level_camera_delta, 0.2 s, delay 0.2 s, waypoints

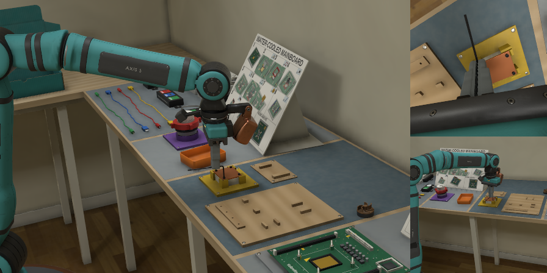R -31 695 1630, -6 100 3, -14 -3 99, 2. Camera 763, -3 35 93, 100 8 0

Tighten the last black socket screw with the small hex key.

R500500508500544500498
